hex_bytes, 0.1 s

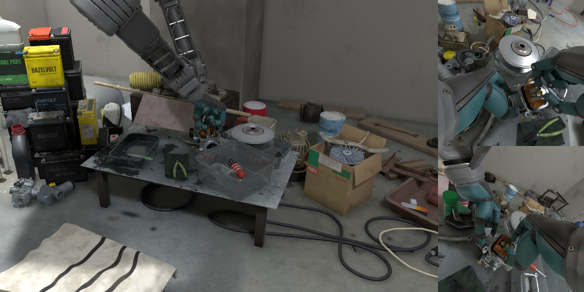R -17 539 1134, 0 100 0, 89 0 46, 5, tips 18 33 107, 18 61 108, 6 44 74, -10 40 65. L -30 580 1189, -25 66 -71, -88 -46 -11, 18, tips 15 -23 124, 16 -68 125, 6 -44 68, -10 -41 61. Base. Camera 639, 1 46 89, 100 -2 0

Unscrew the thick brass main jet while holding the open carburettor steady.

7FC7FB8008147E59C3F51800800800800800800800800800800800800800800800800800800F86800800800800800800800800800800800800800800800
